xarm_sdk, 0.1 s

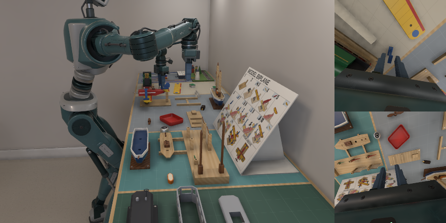R 373 -355 231, -3 1 -100, 30 95 0, 26. L 444 201 59, 1 0 -100, 20 -98 0, 26. Base. Camera -113 -1417 500, 32 88 -34, 94 -35 -2
right.set_servo_cartesian([372.6, -354.8, 231.1, -179.9, -1.7, 162.6])
right.set_gripper_position(201)
left.set_servo_cartesian([443.7, 200.8, 58.6, -179.9, -0.5, 11.4])
left.set_gripper_position(203)
base.move(0.0, 0.0, 0.0)

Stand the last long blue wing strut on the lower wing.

right.set_servo_cartesian([372.6, -354.9, 231.0, -179.9, -1.7, 162.6])
left.set_servo_cartesian([443.5, 200.9, 29.2, -179.9, -0.8, 11.8])
base.move(0.1, 0.0, 0.0)
